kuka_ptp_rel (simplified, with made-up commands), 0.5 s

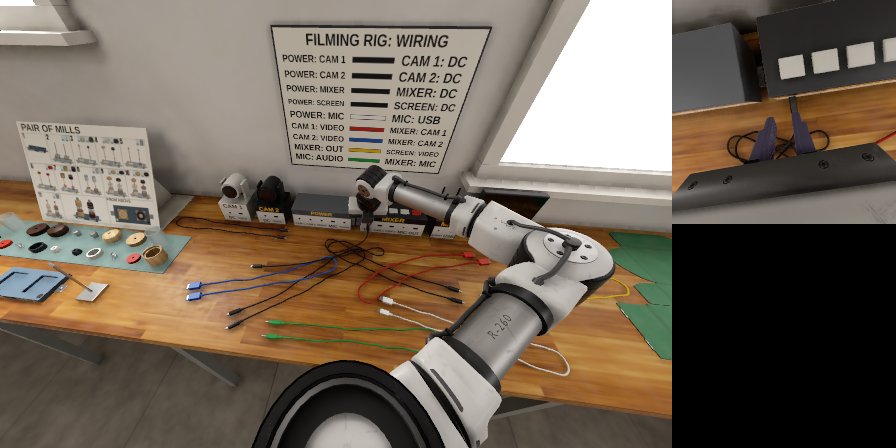R joints 56 98 -96 106 80 -69 50, 805 -22 937, 35 1 -94, 6 -100 1, 23. Torso joints 665. Base. Camera 251 10 1460, 71 8 -70, 12 -99 0

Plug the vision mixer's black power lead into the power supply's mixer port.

PTP_REL {A1 -5.06, A2 -0.95, A3 1.86, A4 6.02, A5 3.96, A6 1.59, A7 -16.99}
